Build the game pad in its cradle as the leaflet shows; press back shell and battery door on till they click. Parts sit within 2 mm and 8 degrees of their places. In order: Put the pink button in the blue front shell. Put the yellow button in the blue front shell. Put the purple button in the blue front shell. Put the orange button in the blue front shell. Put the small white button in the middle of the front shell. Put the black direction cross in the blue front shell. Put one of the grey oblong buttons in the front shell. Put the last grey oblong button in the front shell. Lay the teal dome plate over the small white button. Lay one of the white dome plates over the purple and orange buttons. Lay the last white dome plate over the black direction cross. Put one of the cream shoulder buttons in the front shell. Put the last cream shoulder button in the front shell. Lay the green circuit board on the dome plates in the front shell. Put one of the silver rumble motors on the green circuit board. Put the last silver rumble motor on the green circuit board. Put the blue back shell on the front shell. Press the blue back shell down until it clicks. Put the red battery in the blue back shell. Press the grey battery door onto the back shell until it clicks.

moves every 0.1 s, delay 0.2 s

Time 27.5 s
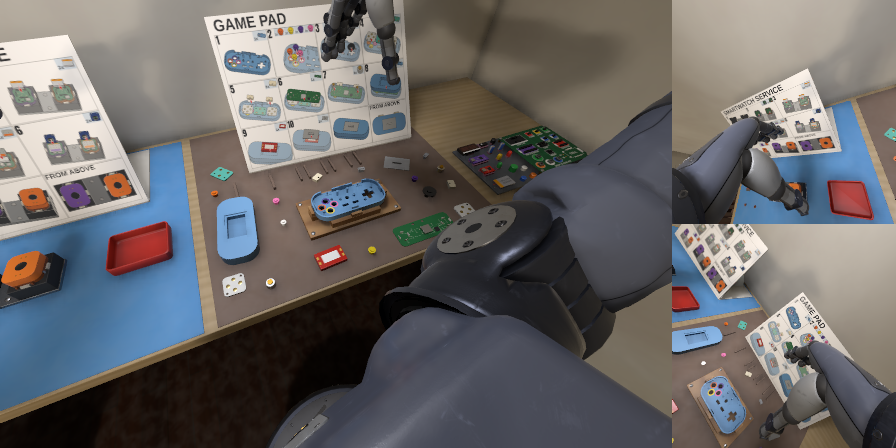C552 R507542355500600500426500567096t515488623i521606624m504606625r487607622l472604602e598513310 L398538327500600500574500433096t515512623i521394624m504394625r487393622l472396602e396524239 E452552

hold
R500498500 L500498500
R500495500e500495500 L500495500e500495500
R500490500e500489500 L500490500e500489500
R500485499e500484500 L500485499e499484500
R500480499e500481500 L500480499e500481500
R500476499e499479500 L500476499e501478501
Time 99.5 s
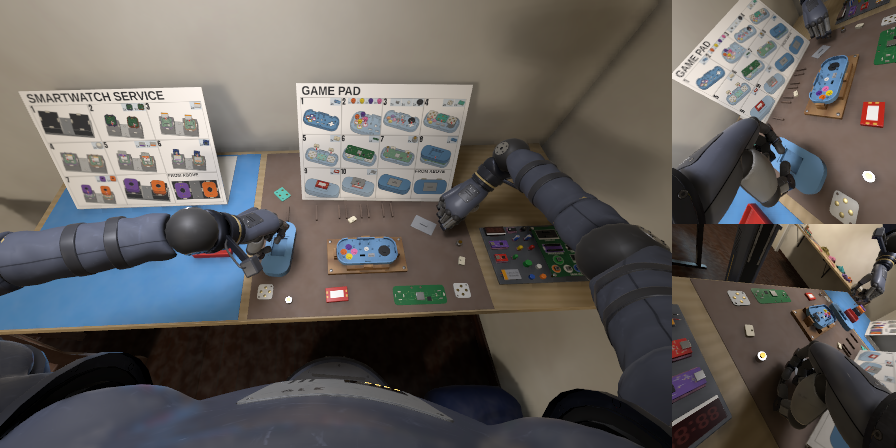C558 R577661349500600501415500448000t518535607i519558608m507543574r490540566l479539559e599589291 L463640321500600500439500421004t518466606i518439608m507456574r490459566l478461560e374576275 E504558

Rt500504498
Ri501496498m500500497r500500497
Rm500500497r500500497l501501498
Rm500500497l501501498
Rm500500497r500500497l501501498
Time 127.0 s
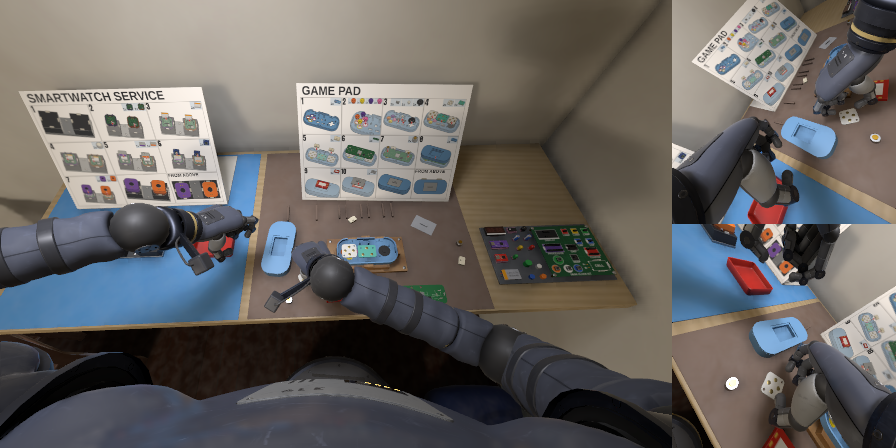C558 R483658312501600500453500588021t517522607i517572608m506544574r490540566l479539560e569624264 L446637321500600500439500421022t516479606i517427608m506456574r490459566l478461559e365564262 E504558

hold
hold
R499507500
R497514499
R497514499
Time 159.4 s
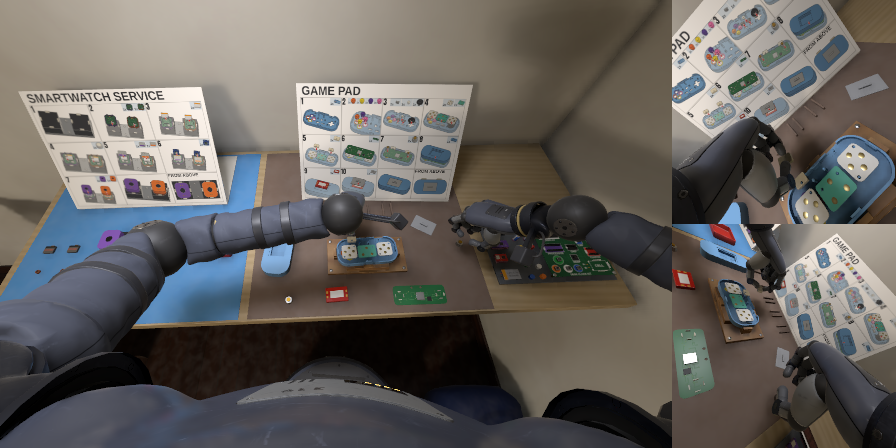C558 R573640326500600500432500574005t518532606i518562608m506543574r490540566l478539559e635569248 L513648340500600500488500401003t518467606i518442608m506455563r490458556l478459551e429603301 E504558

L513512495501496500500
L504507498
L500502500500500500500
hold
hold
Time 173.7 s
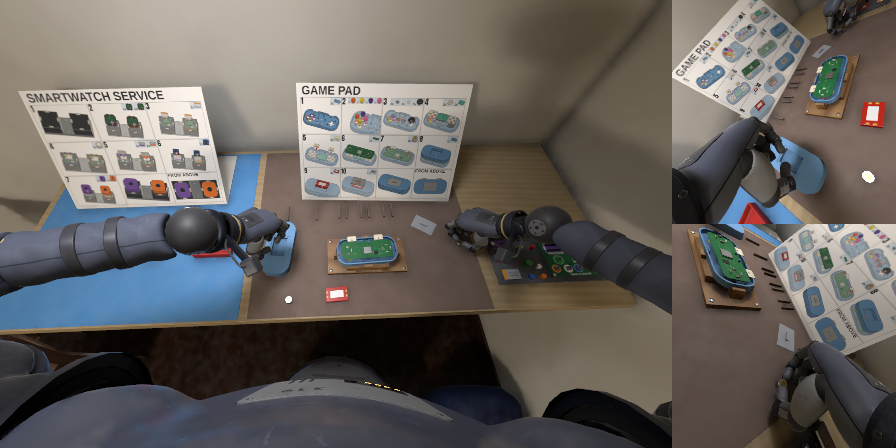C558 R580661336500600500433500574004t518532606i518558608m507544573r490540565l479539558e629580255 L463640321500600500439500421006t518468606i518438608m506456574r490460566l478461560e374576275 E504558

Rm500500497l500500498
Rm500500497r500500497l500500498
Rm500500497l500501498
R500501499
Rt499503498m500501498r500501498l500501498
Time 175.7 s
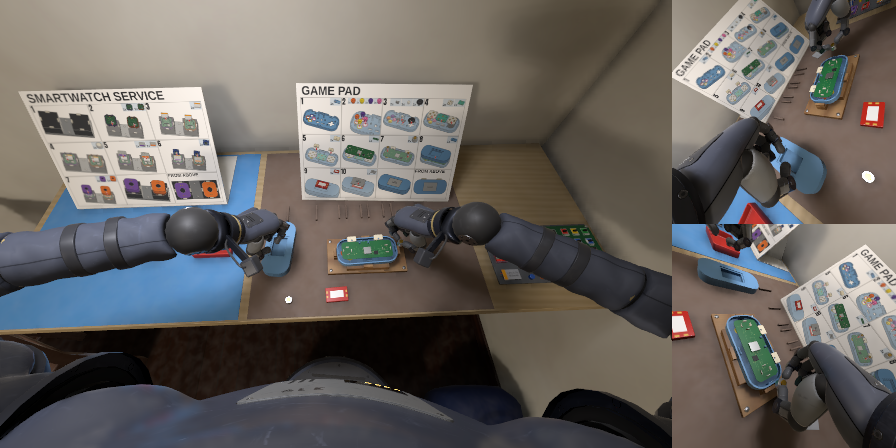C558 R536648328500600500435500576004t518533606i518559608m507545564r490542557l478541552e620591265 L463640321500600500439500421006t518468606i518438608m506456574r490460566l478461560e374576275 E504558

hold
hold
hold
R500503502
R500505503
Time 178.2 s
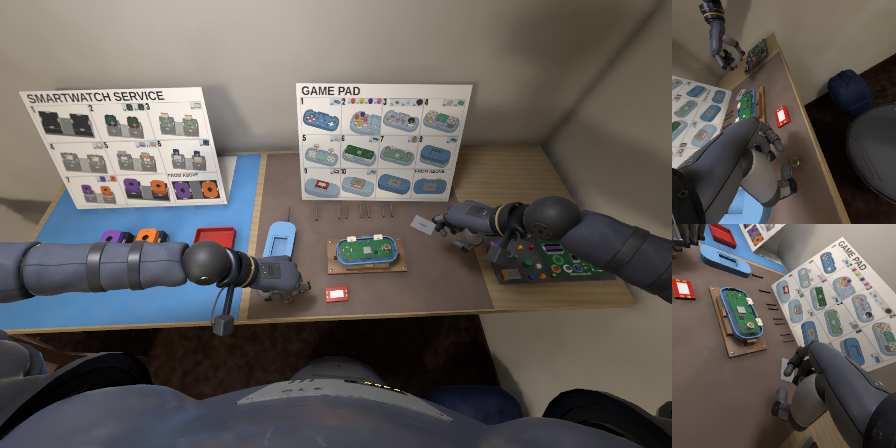C558 R567641327500600500433500574008t517530606i518564608m507544574r490541564l479539558e632574252 L472655298500600500402500478010t518471606i518435608m507456574r490460566l478461560e376578278 E504558

Rr500499501l500501501
hold
hold
hold
L500508497
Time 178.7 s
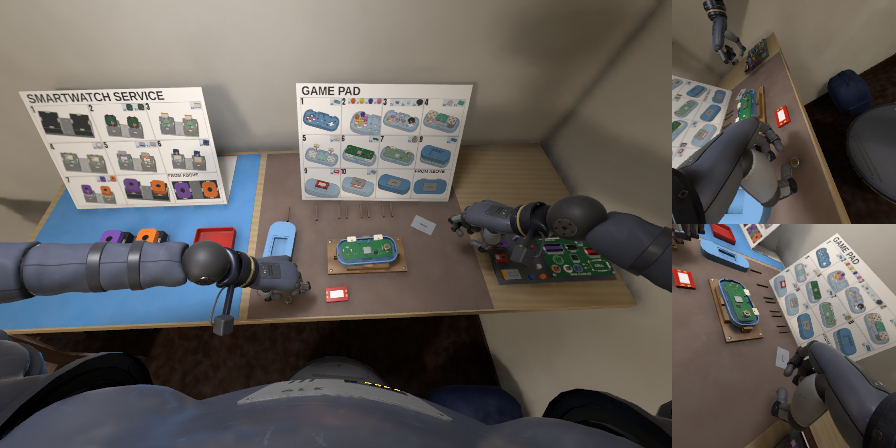C558 R573641326500600500432500574008t517530606i518564608m507544574r490540566l478539560e635569247 L472655298500600500402500478010t518471606i518435608m507456574r490460566l478461560e376578278 E504558

L500516495
L500517496
L500512498
L499506500
L500502500
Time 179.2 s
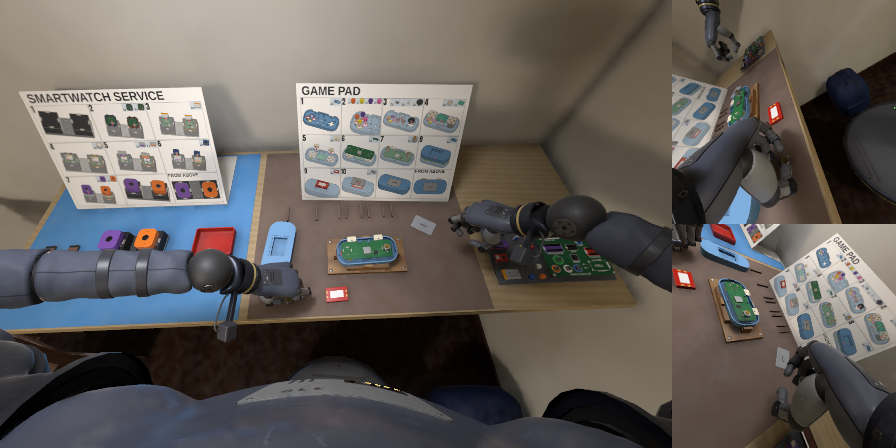C558 R573641326500600500432500574008t517530606i518564608m507544574r490540566l478539560e635569248 L472661297500600500402500478010t518471606i518435608m507456574r490460566l478461560e377580277 E504558

hold
L500500500
Lt500496500i501504500
Li501505500
Lt500496500
Lt500497500i500505500
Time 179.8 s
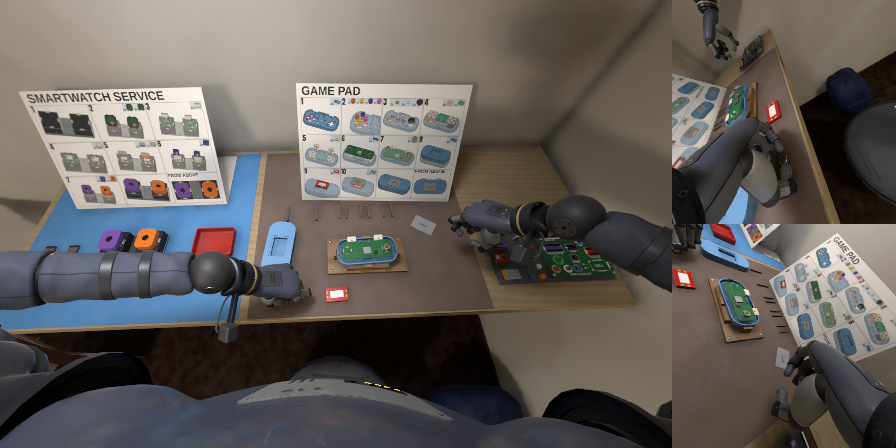C558 R573641326500600500432500574008t517530606i518564608m507544574r490540566l478539560e635569248 L472662297500600500402500478009t518470606i518436608m507456574r490460566l478461560e377581277 E504558

Li500505500
Lt500502500i500501500
Lt500499499i500503498m500500499r500500499l501500499
Lt501498498i501503497m500500497r500500497l501500497
Lt500496498i501504498
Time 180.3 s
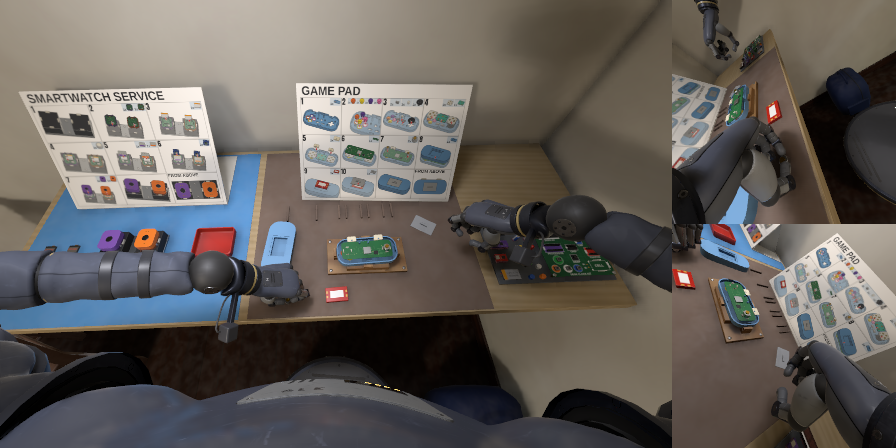C558 R573641326500600500432500574008t517530606i518564608m507544574r490540566l478539560e635569248 L472662297500600500402500478004t518468607i518441609m507456574r490460566l478461560e377581277 E504558

Li501505498m500500497r500500497
Lm500500497r500500497l500500498
Lm500500497l500500498
Lm500500497r500500497l500500498
L500498500m500500497l500499498
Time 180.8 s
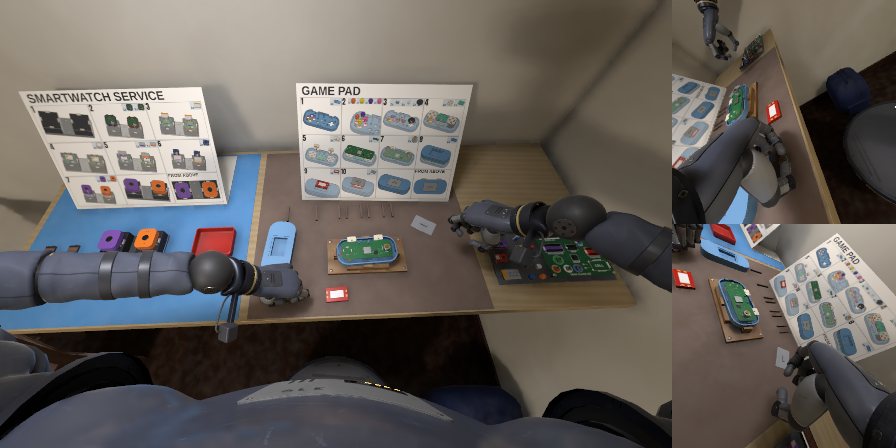C558 R573641326500600500432500574008t517530606i518564608m507544574r490540566l478539560e635569248 L472662297500600500402500478004t518467606i518441608m507456570r491460562l479461556e377581277 E504558

L500485500
L501471501500499500500m500500497r499499499l500499498
L508463507500496500500
L518463514500491500500
L530476524500482500500m500499500r500499499
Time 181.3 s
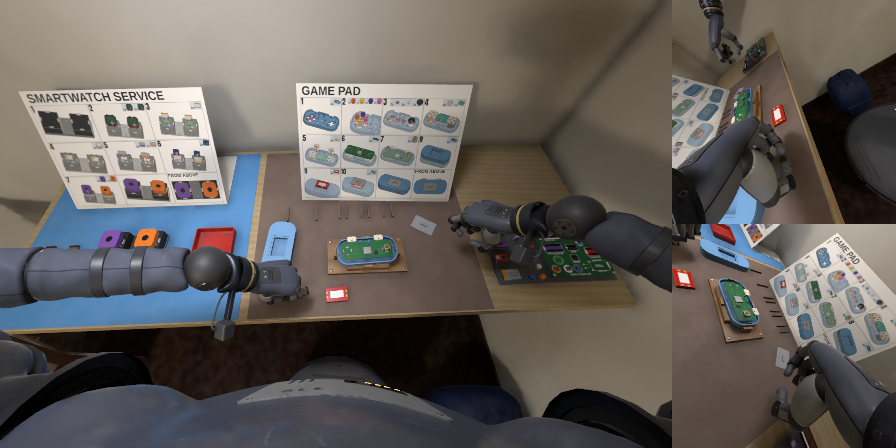C558 R573641326500600500432500574008t517530606i518564608m507544574r490540566l478539560e635569247 L472655297500600500403500478004t518467607i518441608m507456566r490460559l479459553e376578277 E504558

L539491532500475500500e533529527
L543499536500473500500e543535529
L544500537500473500500
L543500535500472500500
L539502532501473500500
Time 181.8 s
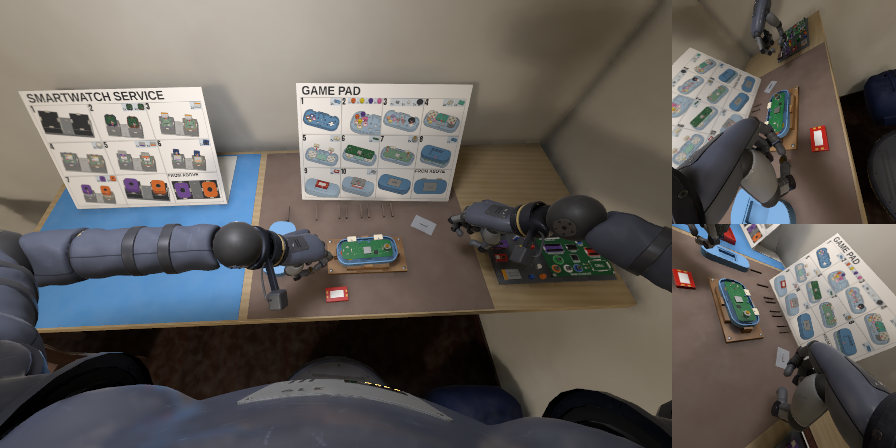C558 R573640326500600500432500574008t517530606i518564608m507544574r490540566l478539560e635569247 L488645311500600500416500446004t518467607i518441608m507455565r490459558l478459552e388588287 E504558

L529510523501481500500
L517517514501491501500
L507514506
hold
hold
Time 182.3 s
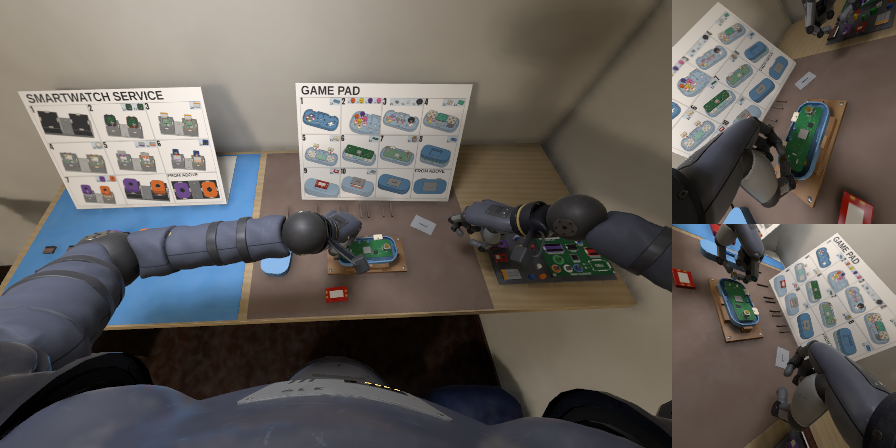C558 R573640326500600500432500574008t517530606i518564608m507544574r490540566l478539560e634569247 L505648325500600499442499418004t518467607i518441608m507455565r490459558l478459552e410601295 E504558

L500500500
hold
L500503500
L500505500
L500506499
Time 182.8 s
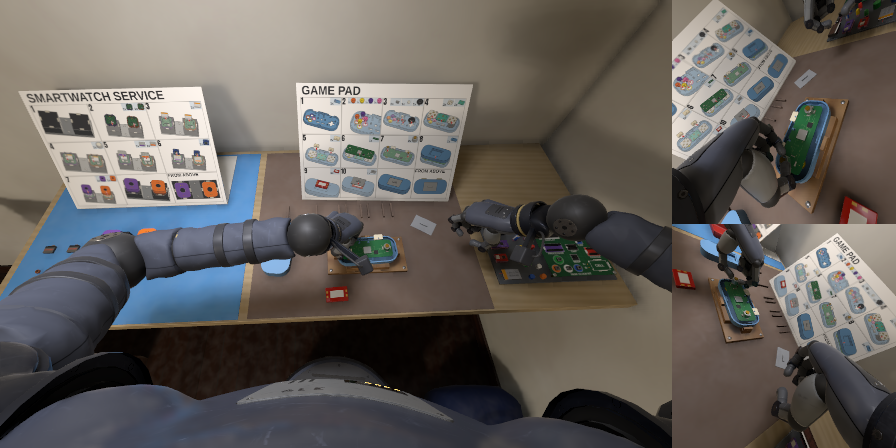C558 R573640326500600500432500574008t517530606i518564608m507544574r490540566l478539560e635569248 L506650326500600500442500418004t518467607i518441608m507455565r490459558l478459552e411602295 E504558

L500505500
L500503500
hold
hold
hold
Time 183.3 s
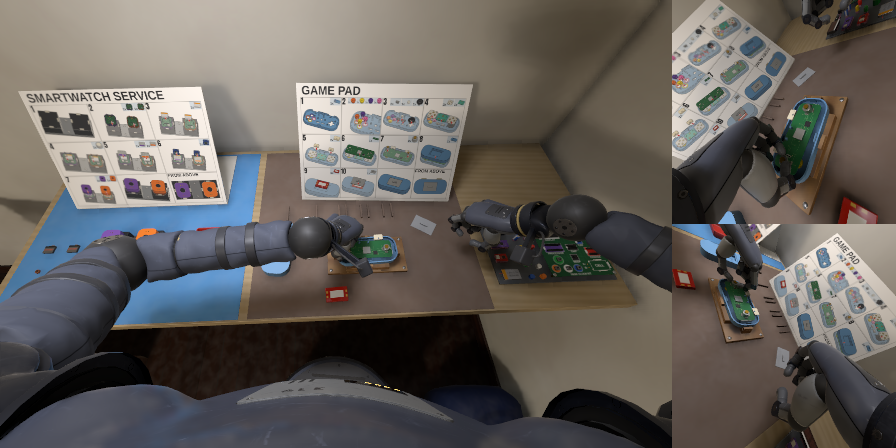C558 R573640326500600500432500574008t517530606i518564608m507544574r490540566l478539560e635569248 L506652326500600500442500418004t518467606i518441608m507455565r490459558l478459552e412603294 E504558

Lt500498499i501504498r500499500
Lt500499499i500501499
Lt500501500i500499500r500501500
Lt500503500i500498500r500501500
Lt500505502i500496500
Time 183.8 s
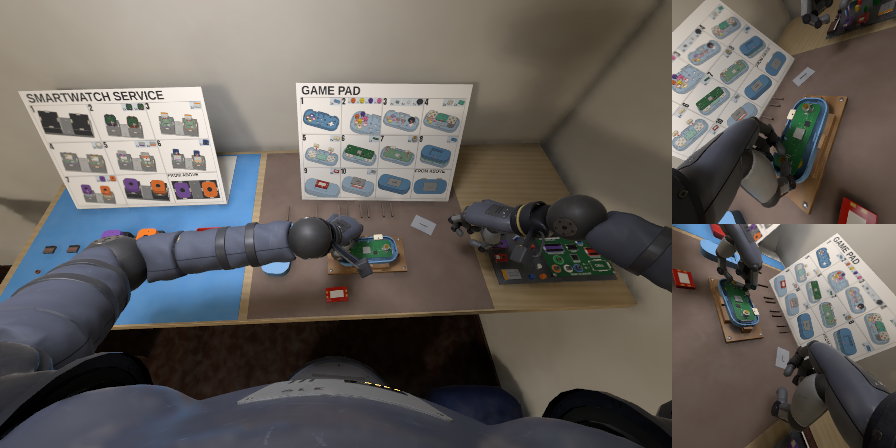C558 R573640326500600500432500574008t517530606i518564608m507544574r490540566l478539560e635569247 L506652326500600500442500418004t518467606i518441608m507455565r490458558l478459552e412603294 E504558

Lt500508500i499491500m500501503r500500502l500500502
Lt498514500i497484499m500501505r500501504l500501504
Lt497516508i497478510m500500506l500501503
Lt498519515i498478517m500500506
Lt499519516i499482515r500500502l500500502
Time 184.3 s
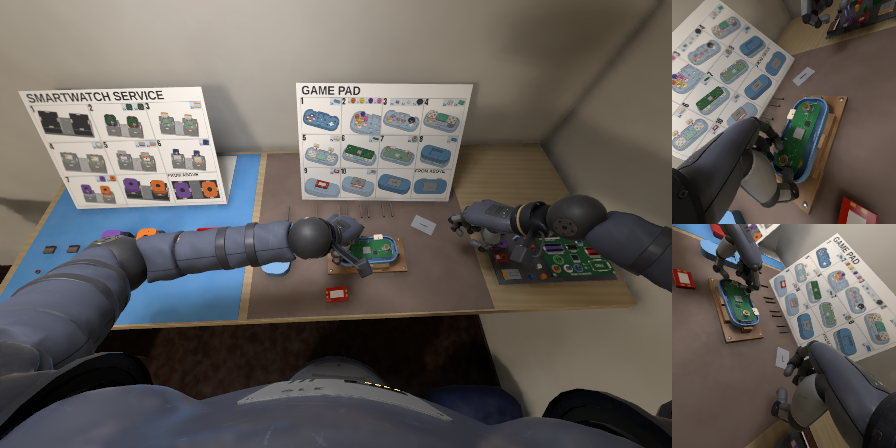C558 R573640326500600500432500574008t517530606i518564608m507544574r490540566l478539560e635569247 L506652326500600500442500418022t517479607i517428608m507456568r490460561l478460555e411603294 E504558

Lt500514509i500488508m500501503r500500502l500500503
Lt501508503i501485502r500500502l501500502
Lt500503500i501484499r500500502l501500502
Li501483498r500500502
L499506503t499501500i501482496r500500502
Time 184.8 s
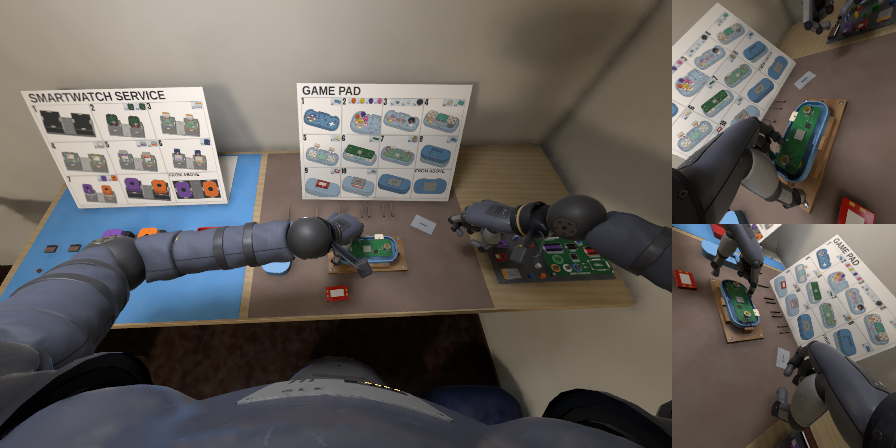C558 R573640327501600500432500574008t517530606i518564608m507544574r490540566l478539560e635569249 L507650326501600502442502419052t516502624i514413627m507457574r490460564l478460558e412603295 E504558

L498494504i502480496l500501501
L495481505498501501500i502480495e494487509
L483475506499511500500i500494498
L468480504499523501500i499508501
L455489504499532501500i499508501
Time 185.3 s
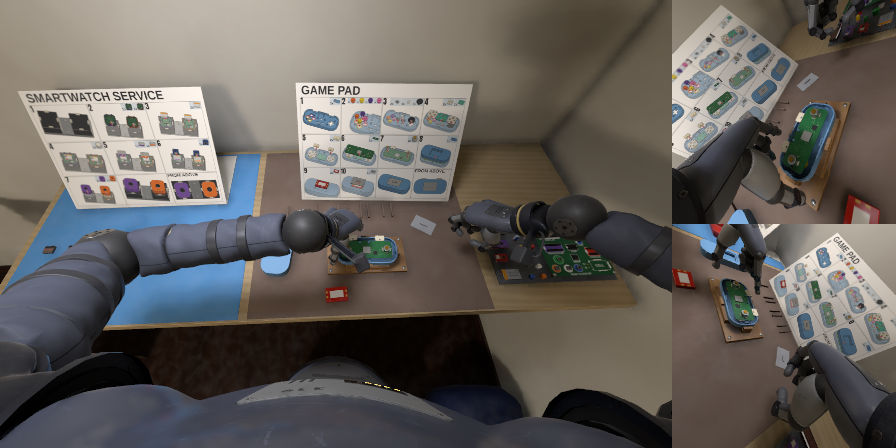C558 R573640326500600500432500574008t517530606i518564608m507544574r490540566l478539560e634569247 L504645326501600500440501420063t515503624i517393623m507457574r490460566l479461560e409600295 E504558

R499499499 L448496505499537500500i499504500e451448492
L451499508499534499500i499500499e461452492
L457499509500529499500i500497498
L461501507500528500500i500496498
L461503506499528500500i500496498
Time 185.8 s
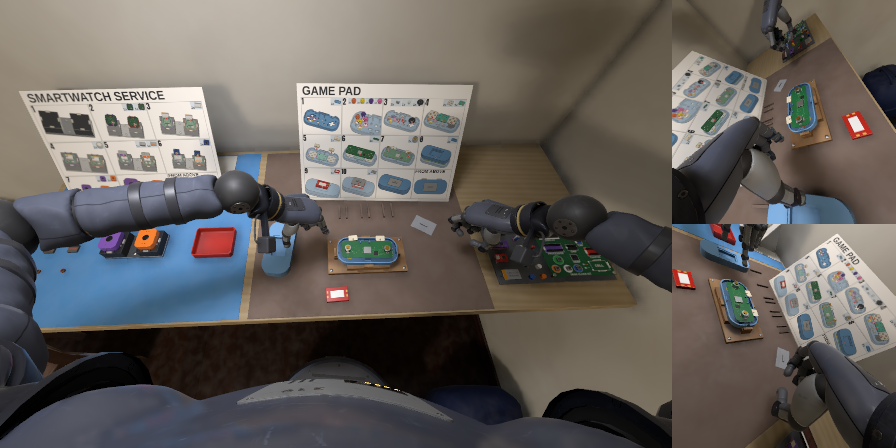C558 R574640326500600500432500574008t517530606i518564608m507544574r490540566l478539560e635569247 L481641329499600500406499467056t515503624i515408627m507457574r490460566l479461560e388578293 E504558

L464508505499527499500i500496498
L476516503500518499500i500496498
L489523501i500496498
L497517500i500496498
Li500496498
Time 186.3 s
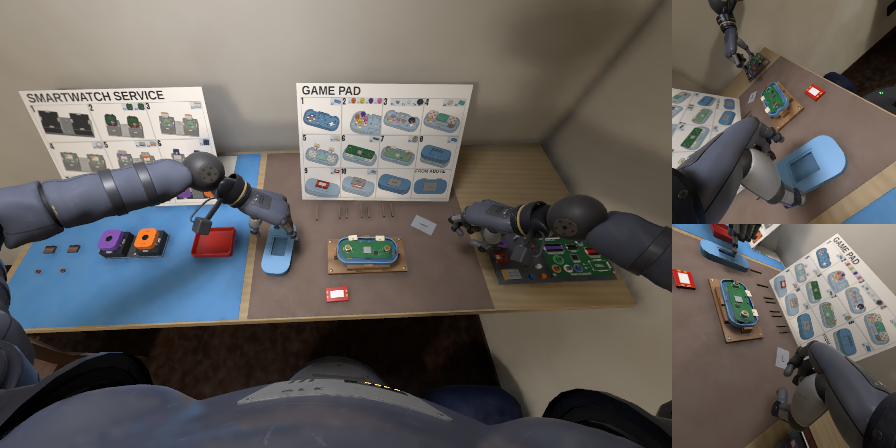C558 R574640326500600500432500574008t517530606i518564608m507544574r490540566l478539560e635569247 L464646332500600500400500508056t515503624i515408627m507457574r490460566l479461560e382573289 E504558

Li500496498
Li500496498
Li500496498
Li500495498
Li500495498
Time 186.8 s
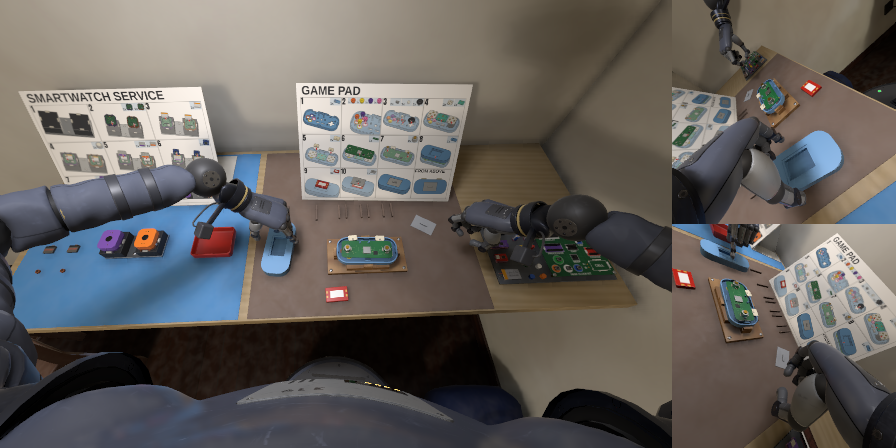C558 R573640326500600500432500574008t517530606i518564608m507544574r490540566l478539560e635569248 L463649332500600500400500508055t515503624i515408627m507457574r490460566l479461560e382575289 E504558

Li500495498
L500500500i500496498
Li500496498
Li500496498
Li500496498
Li500496498
Li500496498
Li500495498
Li500495498
Li500495498
Li500496498
Li500496498
Li500496498
Li500496498
Li500496498
Li500496498
Li500496498
Li500495498
L500505499i500495498
L500512497500501500500i500495498
L501514497i500496498
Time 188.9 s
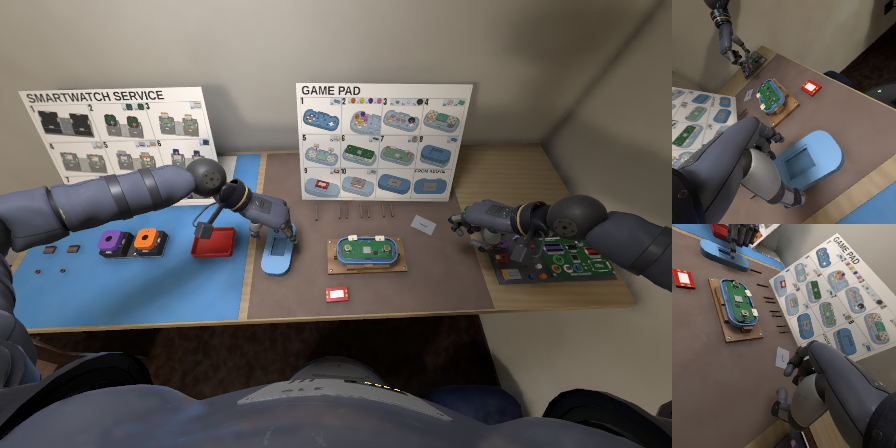C558 R573640326500600500432500574008t517530606i518564608m507544574r490540566l478539560e635569247 L463649332500600500400500508055t515503624i515408627m507457574r490460566l479461560e382575289 E504558

L501513498i500496498
L500512499i500496498
L499511500i500496498
L500507500i500496498
L500503500i500496498
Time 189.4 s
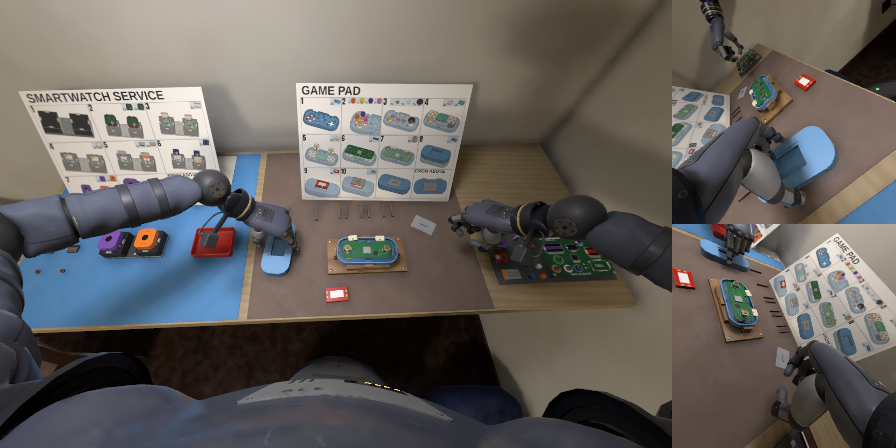C558 R573640326500600500432500574008t517530606i518564608m507544574r490540566l478539560e635569247 L463656331500600500400500509056t515503624i515408627m507457574r490460566l479461560e384578289 E504558

L500501500i500496498
Li500495498
Li500495498
Li500495498
Li500496498
Li500496498
Lt500496500i500494498
Lt500495500i500495498
Lt500495500i500495498
Lt500496499i500496498
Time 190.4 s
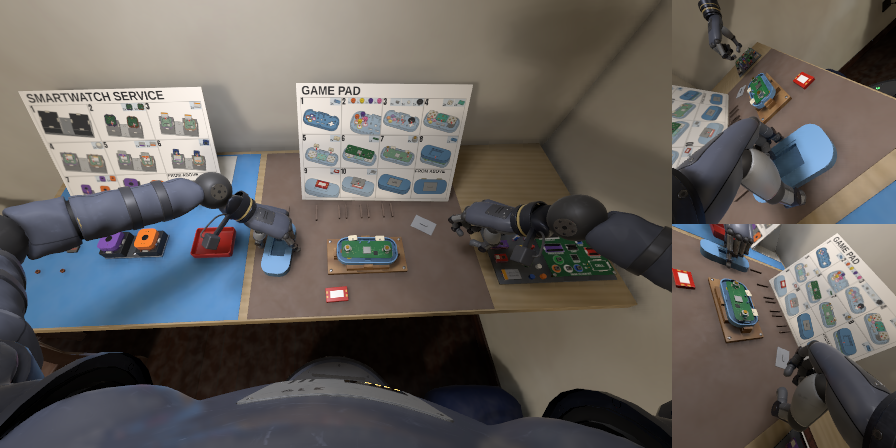C558 R573640326500600500432500574008t517530606i518564608m507544574r490540566l478539560e635569247 L463658331500600500400500509054t515501624i515407627m507457574r490460566l479461560e384579289 E504558

Lt500495495i500496498
Lt500495493i500496498
Lt500496493i500491498
Lt500496501i500495499
Lt500491506i500506501m500500498r500499498l500499498
Lt501483500i501520502m500500497r500500497l501500497
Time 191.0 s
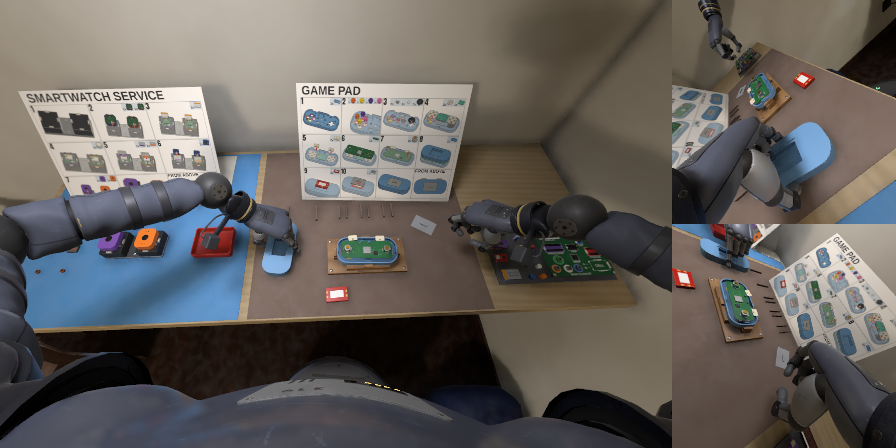C558 R573640326500600500432500574008t517530606i518564608m507544574r490540566l478539560e635569247 L463658331500600500400500509047t515493618i515405627m507457574r490460566l479461560e384579289 E504558

Lt501481497i500521502m500500497r500500497l501499497
Lt501482495m500500497r500500497l501499497
Lt501484496m500500497r500500497
Lt500486496i501520501m500500497r500500497l500500498
Lt500487496m500500497r500500497l500500498
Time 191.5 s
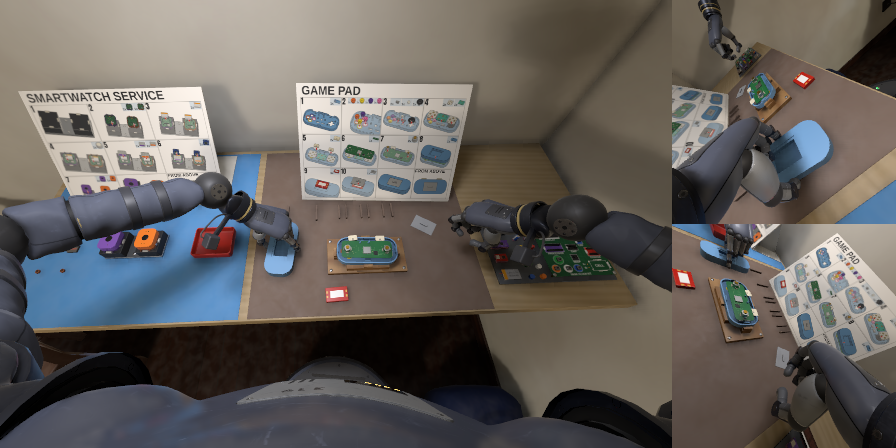C558 R573640326500600500432500574008t517530606i518564608m507544574r490540566l478539560e635569247 L463658331500600500400500509040t516486622i515406627m507457571r490460563l479460556e384579289 E504558

Lt500488496i502520501m500500497l500500498
Lm500500497r500499497l500499498
hold
Lm500499498l500499498
Lt499489496m500499498r499499499
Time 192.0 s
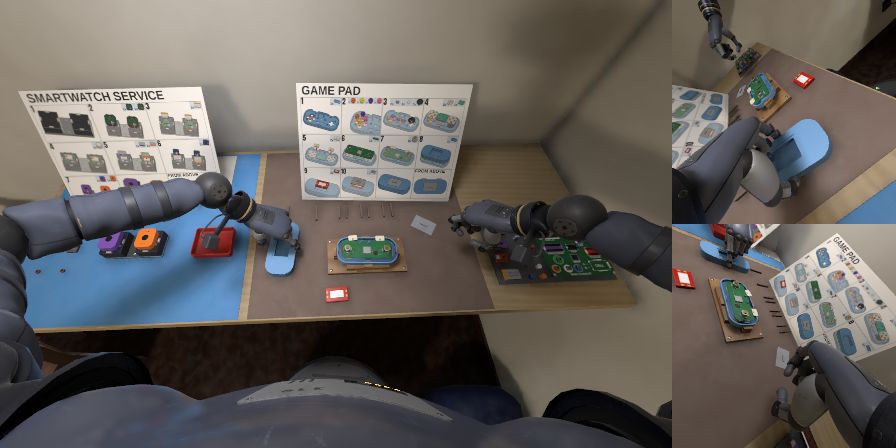C558 R573640326500600500432500574008t517530606i518564608m507544574r490540566l478539560e635569247 L463658331500600500400500509038t516484622i516405626m507457566r490460559l479460553e384579289 E504558

hold
hold
Lt499494499i500510502
Lt501500500i500501500m500500501r501500500
Lt502502501i500499500
Lt502502501i500499500
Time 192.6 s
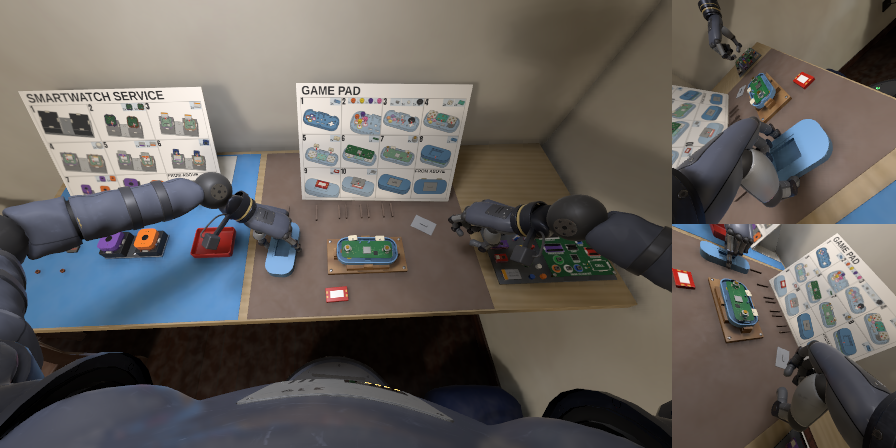C558 R573640326500600500432500574008t517530606i518564608m507544574r490540566l478539560e635569247 L463658331500600500400500509040t515484622i516404626m507456563r490458557l478459551e384579289 E504558

hold
Lt501501500r500501501l500500501
Lt499501500
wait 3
L500491500
L500483500e496489501
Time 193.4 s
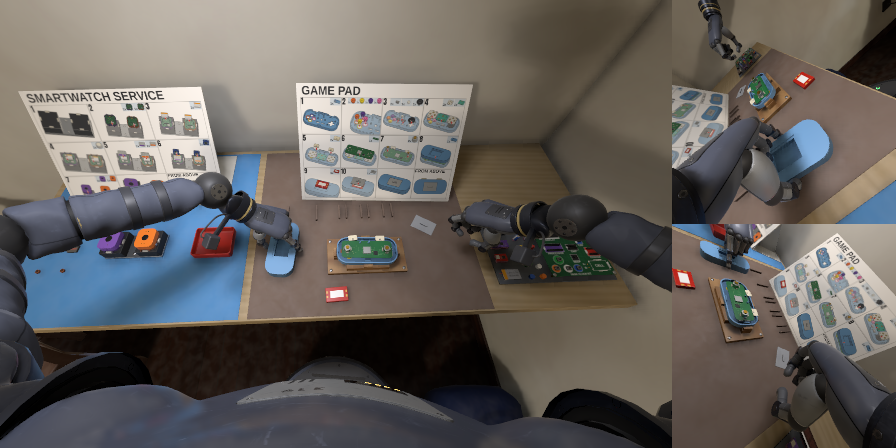C558 R573640326500600500432500574008t517530606i518564608m507544574r490540566l478539560e635569247 L463658331500600500400500509044t516488623i516402626m507456564r491459558l478459552e384579289 E504558

L500480502i500501500
L500482503t500508502i500502500m500501504r499500503l501502502
L500489502t499512502m500501507r499500504l500501503
Lt499512501i499500499m500501507r500501504l500501502
Lt499507500m500500506r500502503l501502503
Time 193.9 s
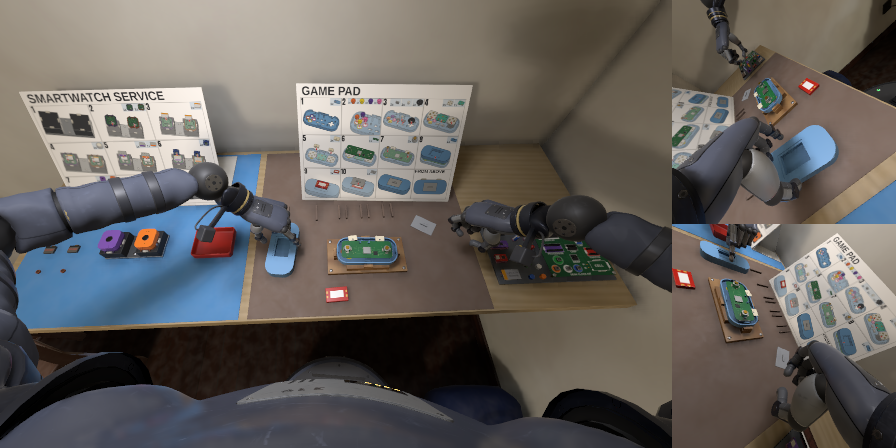C558 R573641326500600500432500574008t517530606i518564608m507544574r490540566l478539560e635569248 L463650332500600500400500509045t516490623i516403626m507456565r491460558l478459553e383575290 E504558

L500500500t500504500r500501503l501502503
L501501499
L504506497500499500500l500500502
L507511495r500499501
L506513497500499500500m500500501r500499501
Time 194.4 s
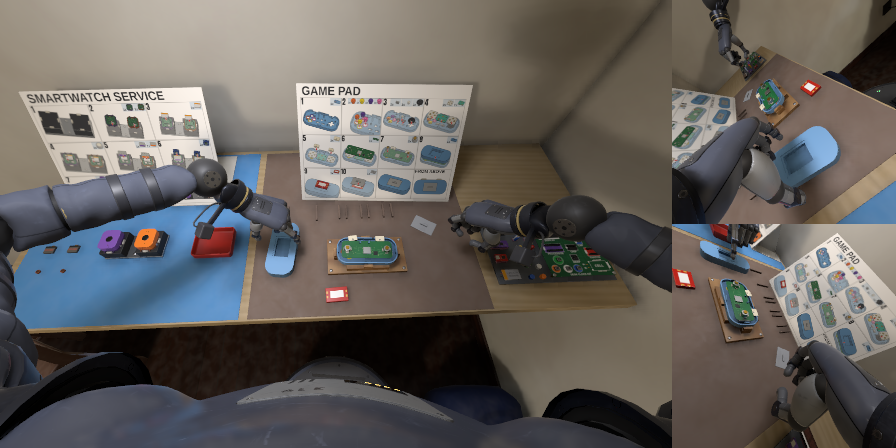C558 R573641326500600500432500574008t517530606i518564608m507544574r490540566l478539560e635569247 L464650332500600500400500509057t515503625i515404625m507457573r490461564l479462557e383575290 E504558

L502513499r500499501l500499501
L500513499r500499501
L500511500r500500501
L500507500l500500501
hold
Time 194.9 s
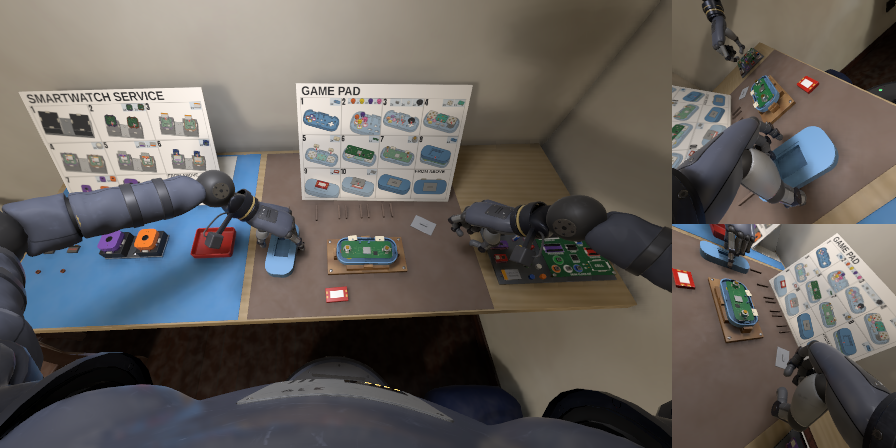C558 R573641326500600500432500574008t517530606i518564608m507544574r490540566l478539560e635569247 L466656330500600500400500507058t515503625i515404625m507457574r490460565l479461559e384578290 E504558

hold
hold
Lt500496500i500505500
hold
Lt500496500i500505500
Lt500497499i500505496
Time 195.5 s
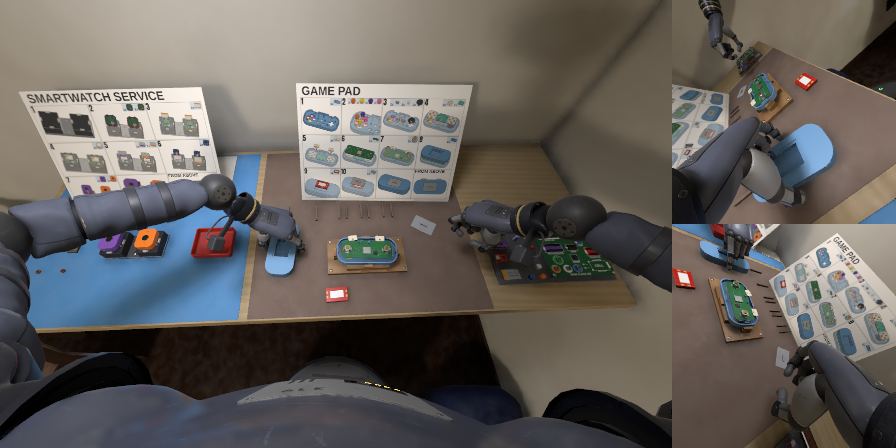C558 R573641326500600500432500574008t517530606i518564608m507544574r490540566l478539560e635569248 L466658330500600500400500507054t515501625i515406625m507457574r490460566l478461560e385579290 E504558

Lt500496498i500505494
Lt500496495i500505492
Lt500495493i500503494
Lt500492501i500506502m500500499r500500499l500500499
Lt500486504i501513504m500500497r500500497l501500497
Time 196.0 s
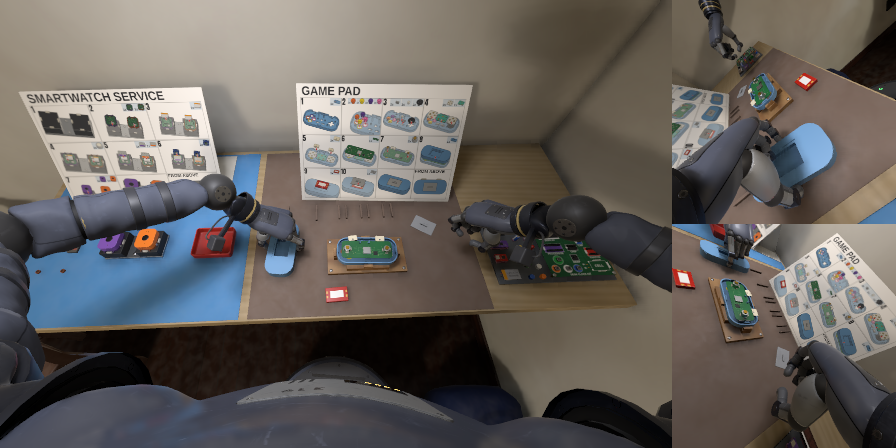C558 R573641326500600500432500574008t517530606i518564608m507544574r490540566l478539560e635569247 L466658330500600500400500507046t516496622i515413618m507457574r490460566l478461560e385579290 E504558

Lt501480504i502520502
Lt501480501i502520499m500500497r500500497l501499497
Lt501479498i502520496m500500497r500500497l501499497
Lm500500497r500500497
Lm500500497r500500497l500500498
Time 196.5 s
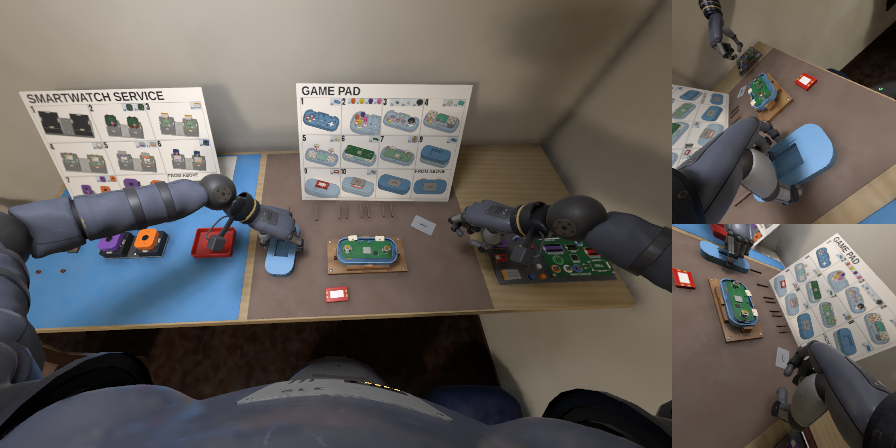C558 R573641326500600500432500574008t517530606i518564608m507544574r490540566l478539560e635569247 L466658330500600500400500507043t515494624i515415622m507457571r490460563l479461556e385579290 E504558

Li502518497m500500497r500500497l500500498
R492500501500498500500t500505500i501495500
R479501504500493500500 Lt502478498m500500497r500499498l500499498
R465502508500488500500
R455503511500485500500i500495500e484521533
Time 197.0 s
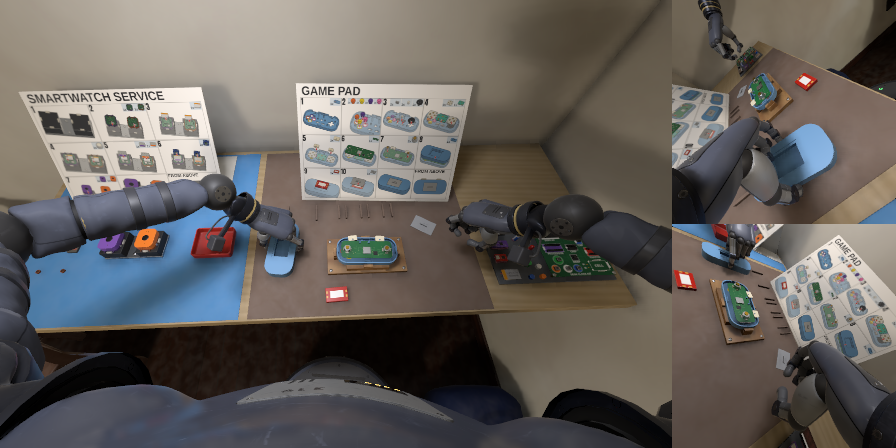C558 R571641327500600500431500572005t517532606i518561608m507544574r490540566l478539560e634570248 L466658330500600500400500507043t515494624i516415621m507457567r491460559l479460553e385579290 E504558

R449503512500483500500t500501500i500495500e479521539 Lm500499498r499499499l500499499
R447503513500482500500t500501500i500495500
R447502512500482500500t500502500i501495500
R447502511500482500500t500503500 Lm500499499r500499499
R448502512500482500500t500503500
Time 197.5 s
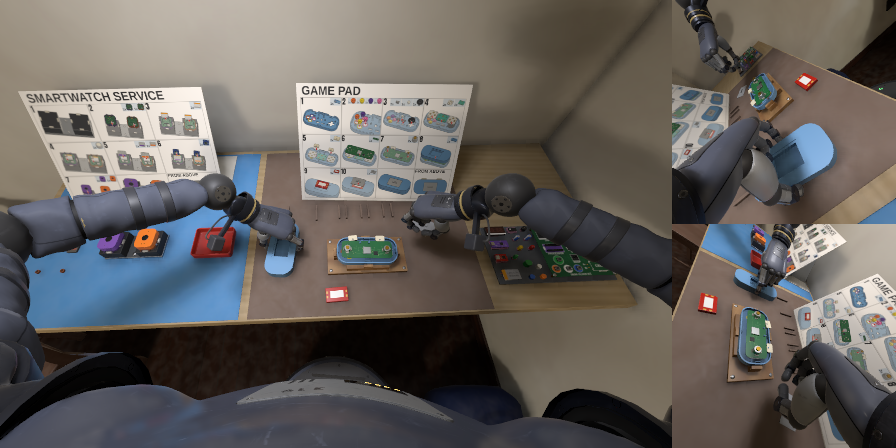C558 R545642333500600500412500548000t517536606i519554608m507544574r490540566l478539560e625581266 L466658330500600500400500507044t516494624i516415621m507456563r490459557l478458551e385579290 E504558

R448503512500482501500t500504500
R449506512500483501500t500504500
R451510511500484500500t500502500
R463516508501487500500t500502498i500497498m499500499r500500499l501500499
R482523504i500496498m500500497r500500497l501500497
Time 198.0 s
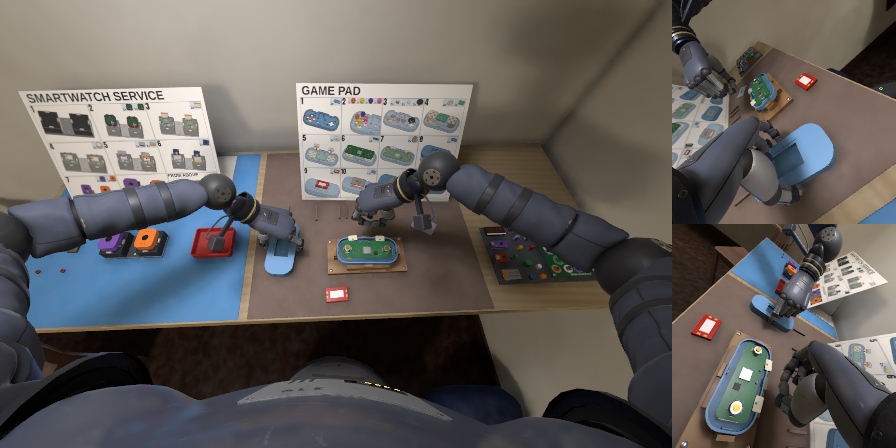C558 R517645339500600499401500516000t517540607i519552608m507544574r490540566l478539560e604590286 L466658330500600500400500507044t516494624i516415621m507455563r490458556l478458551e385579290 E504558

R496521500
R501510499m500500497r500500497l500500497e499501500
R501502500m500500497r500501498
R501500500500500500500r500501498l500501498
L499500500
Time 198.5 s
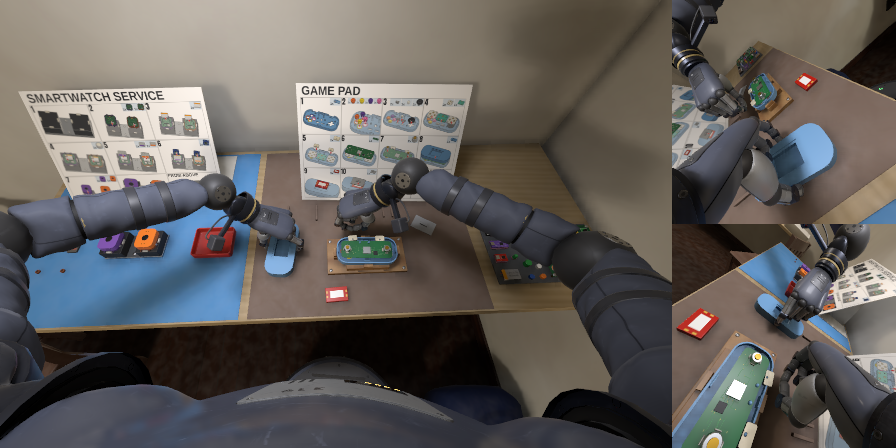C558 R509653341500600500400500508000t517539606i519551608m507544570r490540562l479539557e593594291 L466658330500600500400500507044t516494624i516415621m507455563r490458556l478458551e385579290 E504558

R502502500
R505507499500498500500i501498499
R507510498
R506509498500498500500
R504505499500498500500t501502499i500499499
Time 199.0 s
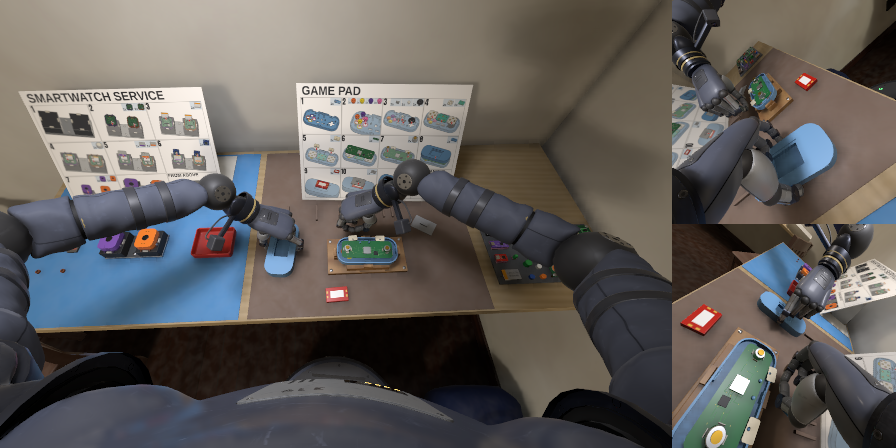C558 R511655340500600500400500506000t517539606i520551608m507544568r490541561l478540555e594594291 L466658330500600500400500507044t516494624i516415621m507455563r490458556l478458551e385579290 E504558

R502502498
hold
R500500498
R500500498
hold
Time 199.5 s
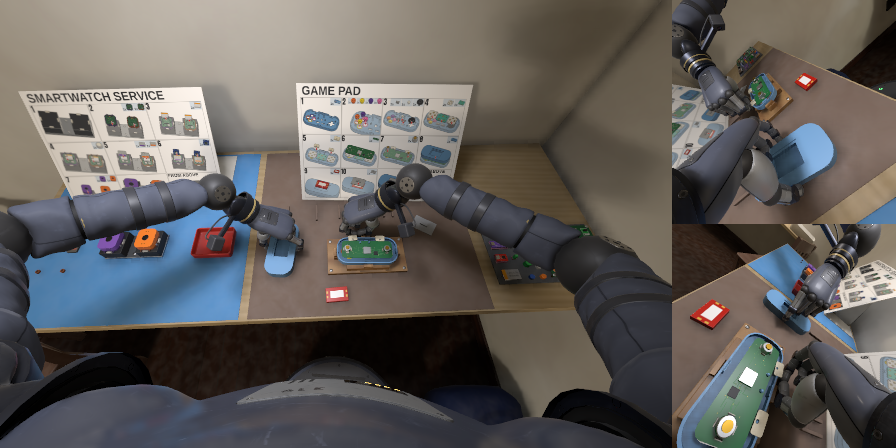C558 R513657340500600500400500504000t518539606i520551608m507544568r490541561l478540555e594595290 L466658330500600500400500507044t516494624i516415621m507455563r490458556l478458551e385579290 E504558

hold
R500500499t500501499
hold
hold
hold
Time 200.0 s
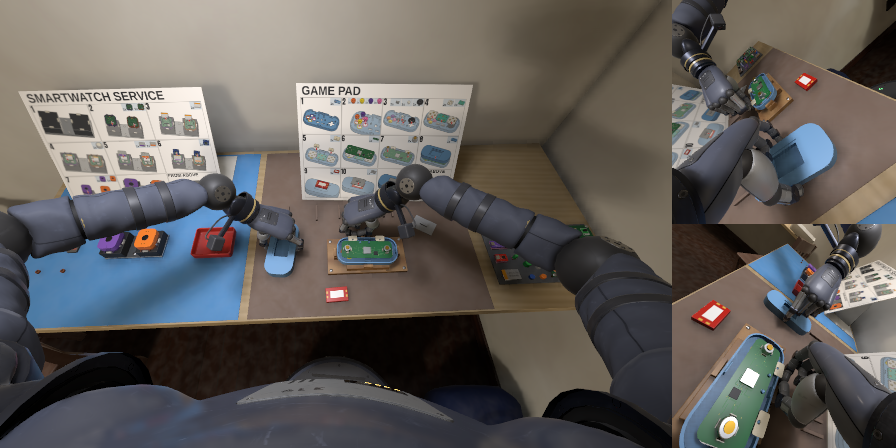C558 R513657339500600500400500504000t517539606i520551608m507544568r490541561l478540555e595595289 L466658330500600500400500507044t516494624i516415621m507455563r490458556l478458551e385579290 E504558

hold
R500499503
R500496506t501499500i500502500m500500501r500500501l501499501
R500479507t500493501i499509500m500500504r500500502l501499503
R502464504500501500500t500490501i498513500m500500506r500499505l500499504
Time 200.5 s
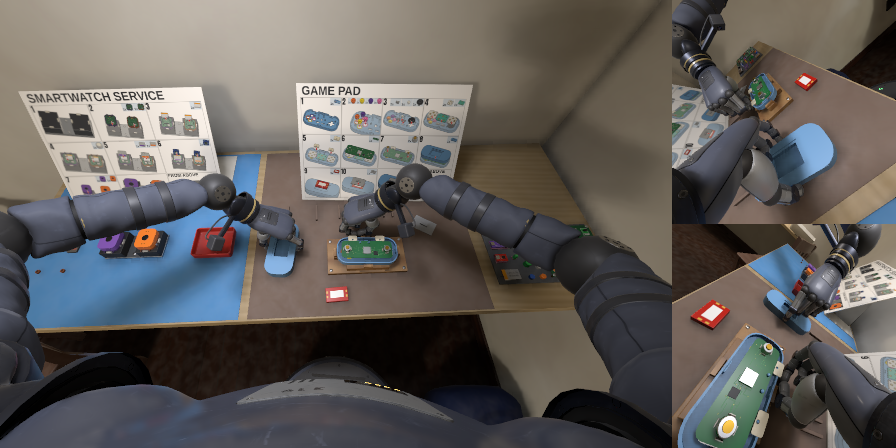C558 R512657340500600500400500504000t517539606i520551607m507544568r490541561l478540555e594595290 L466658330500600500400500507044t516494624i516415621m507455563r490458556l478458551e385579290 E504558

R511467499500504500500t500491502
R523480494500508500500t500496500r500500502
R539490490500514500500r500500501
R551496487500519500500t500500499
R556497486500521500500e544486461 Lt503479498i501518497r500499499
